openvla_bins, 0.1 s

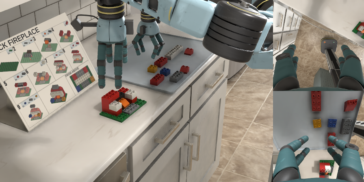R 46 -155 1736, 1 88 47, 85 24 -46, 50, tips 19 -33 131, 19 33 131, -19 33 131, -19 -33 131. L -54 -50 1028, 2 87 48, 8 -48 87, 112, tips 19 66 131, 19 -66 131, -19 -66 131, -19 66 131. Base. Camera 1726, -1 -88 -48

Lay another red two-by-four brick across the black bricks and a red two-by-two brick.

137 124 145 129 127 127 114 128 128 128 128 128 128 128 128 128 128 128 128 128 128 128 128 128 128 255 128 128 128 128 128 128 128 128 128 128 128 128 128 128 128
